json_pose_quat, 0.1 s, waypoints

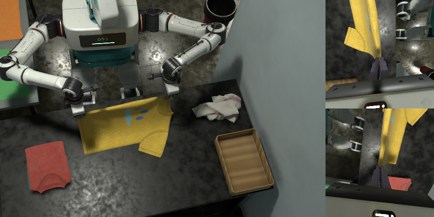R 456 -127 187, 0 0 -100, 99 15 0, 3. L 396 263 180, 0 0 -100, -99 -16 0, 4. Base. Camera 1238 7 1882, -41 12 -90, 13 99 7
{"right": {"position": [0.456, -0.127, 0.187], "rotation": [0.002, -0.652, -0.759, 0.000], "gripper": 0.003}, "left": {"position": [0.396, 0.263, 0.180], "rotation": [0.001, 0.760, -0.650, -0.002], "gripper": 0.004}, "base": [0.000, 0.000, 0.000]}

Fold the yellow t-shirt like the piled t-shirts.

{"right": {"position": [0.421, -0.128, 0.236], "rotation": [0.000, -0.633, -0.774, 0.002], "gripper": 0.000}, "left": {"position": [0.370, 0.263, 0.229], "rotation": [0.000, 0.772, -0.635, 0.003], "gripper": 0.001}}
